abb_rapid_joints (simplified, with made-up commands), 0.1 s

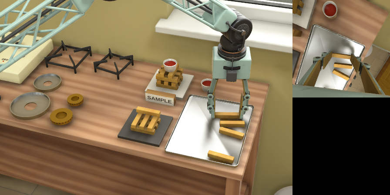R joints -45 62 68 0 51 -61, 724 697 33, 0 0 -100, 96 27 0, 83. Torso joints 157. Base. Camera 960 -603 1131, -30 73 -62, 94 35 -4
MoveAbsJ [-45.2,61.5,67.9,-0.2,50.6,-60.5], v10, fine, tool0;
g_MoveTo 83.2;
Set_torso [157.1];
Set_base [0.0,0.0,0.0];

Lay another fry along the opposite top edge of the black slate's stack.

MoveAbsJ [-45.2,61.3,68.0,-0.2,50.8,-60.5], v10, fine, tool0;
g_MoveTo 82.5;
Set_base [-0.1,0.0,0.0];
